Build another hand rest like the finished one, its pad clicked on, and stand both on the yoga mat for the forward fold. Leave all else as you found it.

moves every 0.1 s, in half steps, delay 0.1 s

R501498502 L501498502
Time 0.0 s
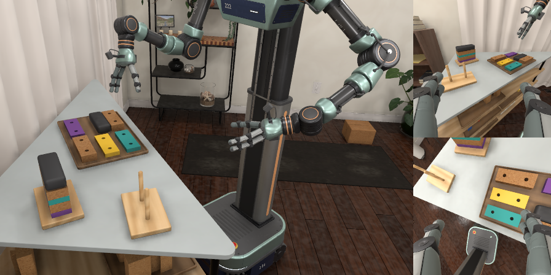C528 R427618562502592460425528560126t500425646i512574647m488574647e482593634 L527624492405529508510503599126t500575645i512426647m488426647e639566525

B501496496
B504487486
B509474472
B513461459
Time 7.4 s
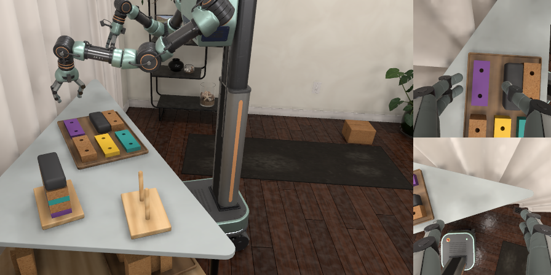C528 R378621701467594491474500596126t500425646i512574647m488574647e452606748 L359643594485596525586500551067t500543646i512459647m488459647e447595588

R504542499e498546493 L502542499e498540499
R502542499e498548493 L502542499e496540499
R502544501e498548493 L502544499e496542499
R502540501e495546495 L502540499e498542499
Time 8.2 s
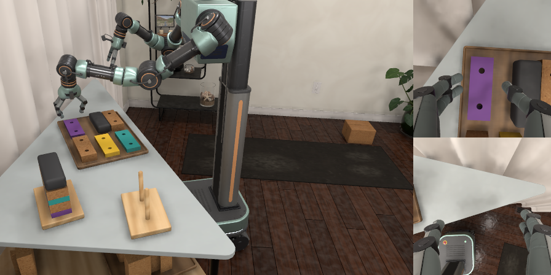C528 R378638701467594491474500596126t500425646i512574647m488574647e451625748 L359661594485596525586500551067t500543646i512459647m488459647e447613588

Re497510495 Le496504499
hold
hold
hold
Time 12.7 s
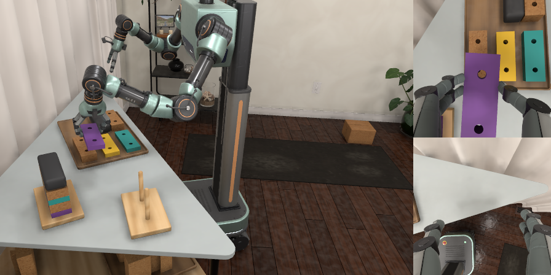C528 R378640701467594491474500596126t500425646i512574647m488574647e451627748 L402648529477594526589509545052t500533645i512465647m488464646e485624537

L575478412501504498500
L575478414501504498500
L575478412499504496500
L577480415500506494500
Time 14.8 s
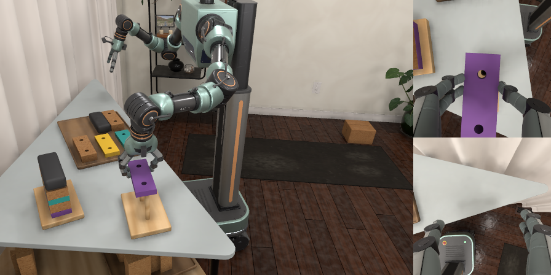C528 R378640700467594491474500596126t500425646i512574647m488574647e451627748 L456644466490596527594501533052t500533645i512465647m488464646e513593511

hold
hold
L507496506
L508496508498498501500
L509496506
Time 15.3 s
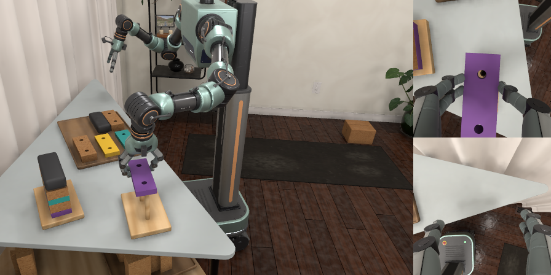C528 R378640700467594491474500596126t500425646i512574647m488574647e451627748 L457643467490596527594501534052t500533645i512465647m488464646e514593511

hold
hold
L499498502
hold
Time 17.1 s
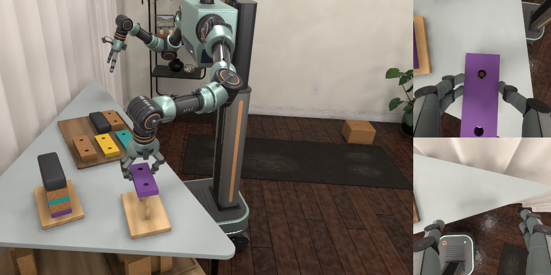C528 R378640701467594491474500596126t500425646i512574647m488574647e451627748 L457648468489596526594502534052t500533645i512465647m488465646e517593512

L499566502
L499570502
L501568502
L501558502
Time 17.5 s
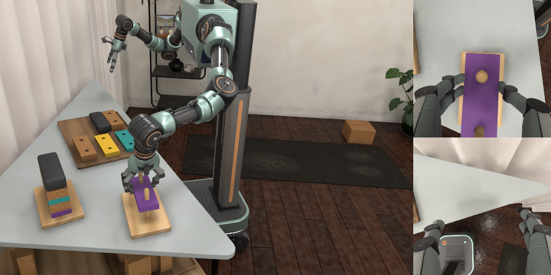C528 R378640700467594491474500596126t500425646i512574647m488574647e451627748 L457661467489596526594501535052t500533645i512465647m488465646e513600514

L501546502
L501530502
L501522502
hold
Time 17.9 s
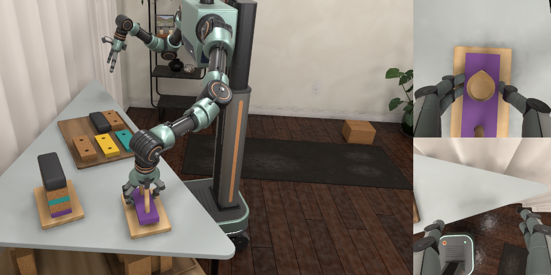C528 R378640700467594491474500596126t500425646i512574647m488574647e451627748 L457672467489596526594502535052t500533645i512465647m488465646e510605516

hold
hold
L499500502t500476493i500523494m500520496
Lt500492498i500508499m500507499
Lt500501500i500499500m500499500
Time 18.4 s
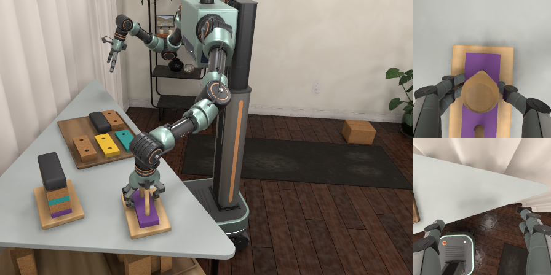C528 R378640701467594491474500596126t500425646i512574647m488574647e451627748 L457673467489596526594502534052t500534645i512465647m488465646e509605516

L502494501t500501500i500498500m500497500
L502474501t500502500i500496500m500496500
L501446502t500503500i500496500m500496500
L503414503t500506500i500495500m500496500
L503394505i500497500m500498500
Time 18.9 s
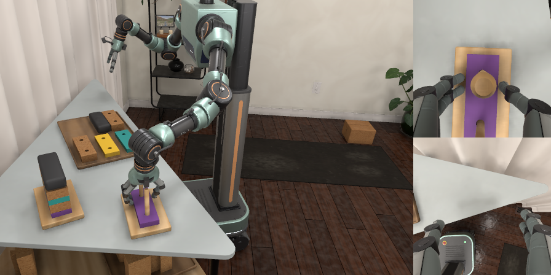C528 R378640700467594491474500596126t500425646i512574647m488574647e451627748 L457668467489596526594502534059t500537645i512461647m488461646e511603515

L491386516
L477400533502498501500t500501500
L454436556
L436476576502496501500
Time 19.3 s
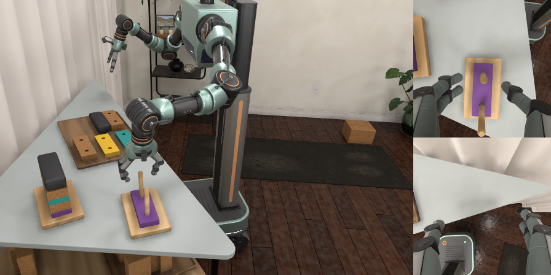C528 R378640701467594491474500596126t500425646i512574647m488574647e451627748 L454647470489596526594502535066t500542645i512459647m488459646e517593512

L424502589502494501500
L424508591502494501500
L424510589502494501500
L424512589502494501500
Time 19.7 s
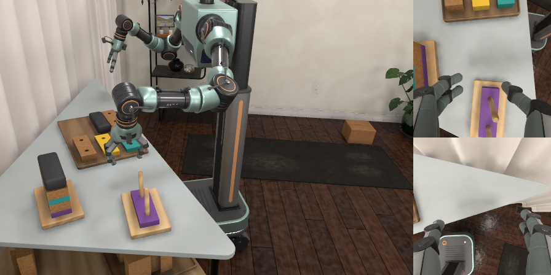C528 R378640701467594491474500596126t500425646i512574647m488574647e451628748 L440645487488596526593501538066t500542645i512459647m488459646e514600514

L424512589
L425512588500496500500
L425512588500494500500
L425512588502494501500
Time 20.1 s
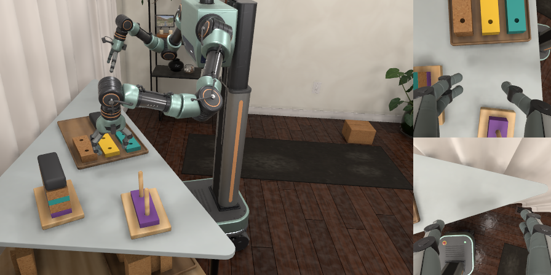C528 R378640701467594491474500596126t500425646i512574647m488574647e451627748 L424648505487596527591501541066t500542645i512459647m488459646e501613522

L427512588502494501500
L427512588500494500500
L424512589499494502500
L424510589
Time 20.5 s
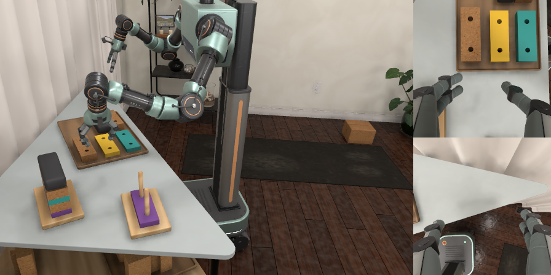C528 R378640701467594491474500596126t500425646i512574647m488574647e451627748 L408651523486595527589500545066t500542645i512459647m488459646e485623535

L425512588500496500500
L428516584500494500500
L437532574502494501500
L452546557
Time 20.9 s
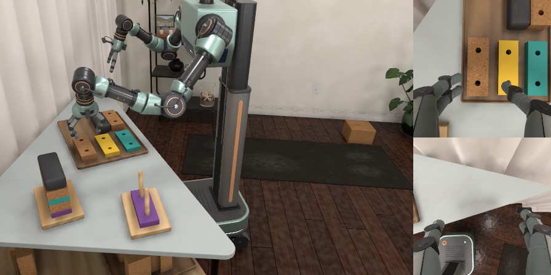C528 R378640701467594491474500596126t500425646i512574647m488574647e451627748 L391654542485595526587500548066t500542645i512459647m488459646e470626551

L472550534499498502500
L490542514
L501526502
hold
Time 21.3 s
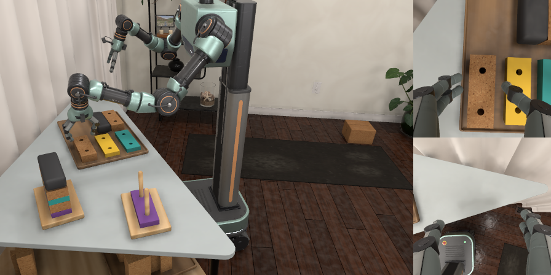C528 R378640701467594491474500596126t500425646i512574647m488574647e451627748 L384664550485595526587500550066t500542645i512459647m488459646e466628560

hold
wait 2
L502498499
L503498497
hold
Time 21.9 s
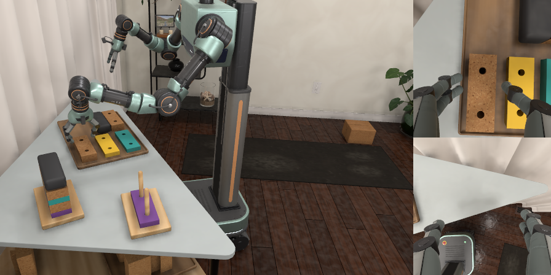C528 R378640701467594491474500596126t500425646i512574647m488574647e451627748 L384665550484595526587501550066t500542645i512459647m488459646e467628560

hold
hold
L502516501
L502534501
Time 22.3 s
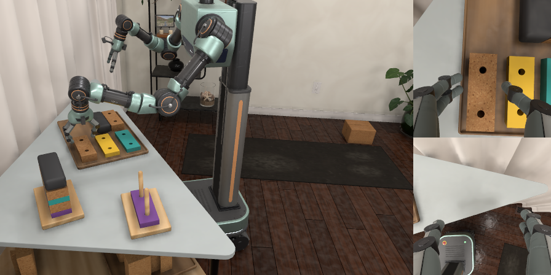C528 R378640701467594491474500596126t500425646i512574647m488574647e451627748 L384665550484595526587501550066t500542645i512459647m488459646e467628559

L504542501
L504536501
L502522501
hold
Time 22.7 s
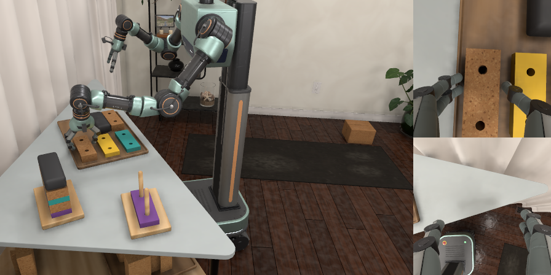C528 R378640701467594491474500596126t500425646i512574647m488574647e451627748 L384674550484595526587500550066t500542645i512459647m488459646e468630560

L502498501500500500500
hold
Lt500496501i500504500m500504501
Lt500495501i500505500m500505501
Lt500495500m500505500
Lt500495500i500505500m500505500
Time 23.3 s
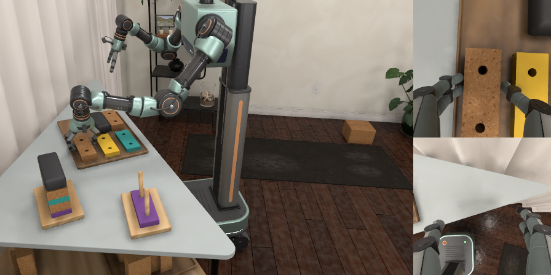C528 R378640701467594491474500596126t500425646i512574647m488574647e451627748 L384674550484595526587500550061t500539646i512461647m488462647e468630561

Lt500495500i500505500m500505500
Lt500499500i500505500m500500499
Lt500493498i500505499m500505499
Lt500480495i500514497m500514497
Lt500468489i500523494m500524494
Lt500467488i500525493m500526493
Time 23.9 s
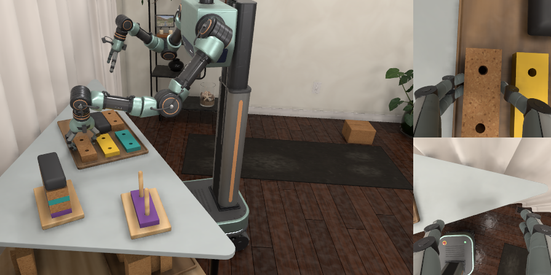C528 R378640701467594491474500596126t500425646i512574647m488574647e451627748 L384674550484595526587500550053t500535645i512465647m488465646e468630561

L502492501t500467488i500527493m500527493
L502472501
L503448497
L512424487
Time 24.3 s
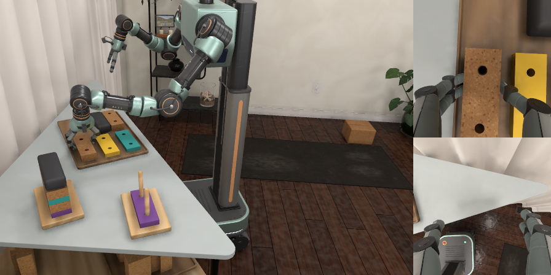C528 R378640701467594491474500596126t500425646i512574647m488574647e451627748 L384672550485595526587500550052t500534645i512465647m488465646e468630561

L526410472500502500500
L548426445500504500500
L562452423500506500500
L569468413500506500500
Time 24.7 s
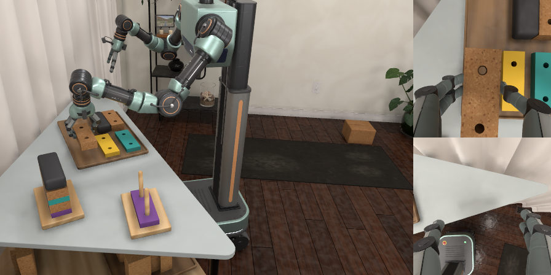C528 R378641701467594491474500596126t500425646i512574647m488574647e451627748 L389656544484595526587501549052t500534645i512465647m488465646e469627553

L571468411500506500500
L573468414500506500500
L572468416500508500500
L572468416500506500500
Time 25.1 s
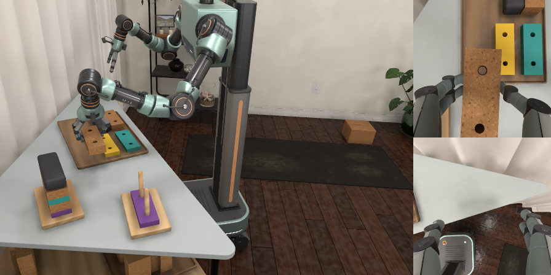C528 R378640701467594491474500596126t500425646i512574647m488574647e451627748 L403650526485595527589501545052t500534645i512465647m488465646e481623537

L572470418501506498500
L574468416501506498500
L576468419500506500500
L576472419500506500500
